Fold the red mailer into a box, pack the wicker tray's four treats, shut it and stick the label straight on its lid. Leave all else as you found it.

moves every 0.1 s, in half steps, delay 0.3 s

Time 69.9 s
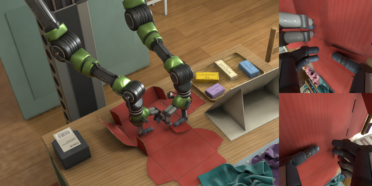C543 R494815541554580526560442556029t500476630i512523630m488523631e408733578 L511813537456573448567565535029t500523629i512477631m488477631e483733626

L566452508528494476500t500497499i500503499m500503499
L572468516532494471500t500492496i500506498m500506498
L568490519531494466500t500487493i500509496m500509496
L560504517529494464500t500488493i500510496m500510496
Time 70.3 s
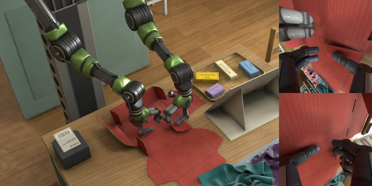C543 R494815541554580526560442555029t500477630i512523630m488523631e408733578 L514810537459578452569561539030t500524630i512477631m488477631e484733625

L549514512526494463500t500490496i500509497m500509497
L538518505523494464500t500504506i500499503m500499503
L525516500517496473500t500503507i500500504m500500504
Lt500502503i500500502m500500502
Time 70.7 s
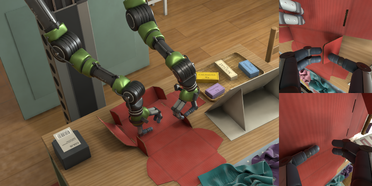C543 R494815541554580526560442555029t500477630i512523630m488523631e408733578 L524806541473589464576543550014t500514625i512484628m488484628e485731622

L507508496503498495500t500500502i500501501m500501501
Lt500497499i500502499m500502499
Rt500484506 Lt500499502i500502501m500502501
L503508495t500496501i500504501m500504501
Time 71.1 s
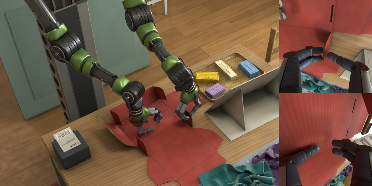C543 R494815541554580526560442555029t500477630i512523630m488523631e408733578 L530808543492597475580521556009t500513628i512487630m488487630e484729619

Li500504501m500504501
Lt500495500i500505500m500505500
Lt500501500i500505500m500502500
Lt500495497i500504498m500504498
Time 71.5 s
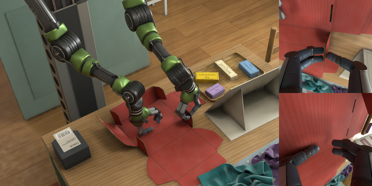C543 R494815541554580526560442555029t500477630i512523630m488523631e408733578 L530808543493597475580520557005t500511629i512489630m488489630e484729619

Lt500490492i500507495m500508495
Lt500484488i500510492m500511492
Lt500486489m500510493
Lt500486491i500510494m500510494
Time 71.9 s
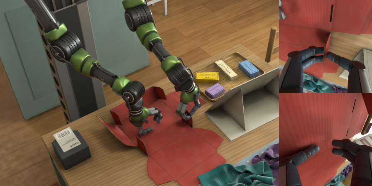C543 R494815541554580526560442555029t500477630i512523630m488523631e408733578 L530808543493597475580520557000t500510630i512493631m488492631e484729619

Lt500487491
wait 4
L505504495
L505504497
Rt500484505
hold
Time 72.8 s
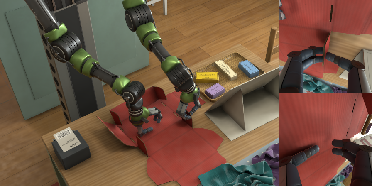C543 R494815541554580526560442555029t500477630i512523630m488523631e408733578 L530808543493597475580520557000t500507628i512493630m488493630e484729619

hold
hold
L496498499t500488493
Rt500484506 L486490505500502500500t500489493i500509494m500509495
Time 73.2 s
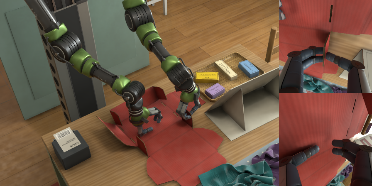C543 R494815541554580526560442555029t500477629i512523630m488523631e408733578 L530808544493597475580520557000t500507628i512493630m488493630e484729619

L482486514t500490494i500509495
L481486520m500508496
L480490524i500508494
L479492526m500507496
Rt500483507 L478496530
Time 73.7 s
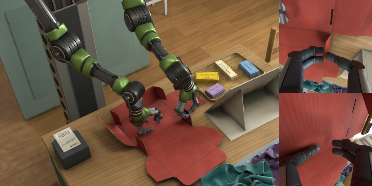C543 R494816541554580526560442555029t500477629i512523630m488523631e408733578 L529807544493597475580520556000t500507628i512493631m488493630e482732622

L479500528
L485502521m500507497
Lt500490493
Lm500506497
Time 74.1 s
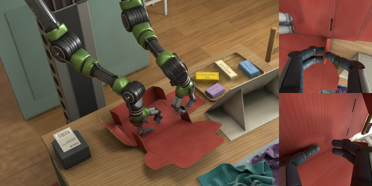C543 R494816541554580526560442555029t500477629i512523630m488523631e408733578 L525804549493596475580520556000t500508629i512493631m488493630e478735628

hold
L499506498
Rt500482507
L492508506
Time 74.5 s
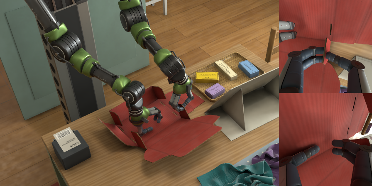C543 R494816541554580526560442555028t500477629i512523630m488523631e408733578 L523804552493596475580520556000t500508629i512493631m488493630e477737631

L484510523501496502500
L474514537
L469520544502496500500
Rt500481507 L467528543t500491494i500509492m500506498
L468536539
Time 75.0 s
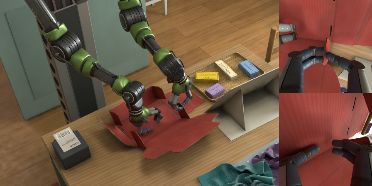C543 R494816541554580526560442555028t500477629i512523630m488523631e408733578 L522804554493596474580521557000t500508629i512493631m488493629e476738632

L471544536
L473552533503498503500
L481548526
L488536516t500493497i500511492
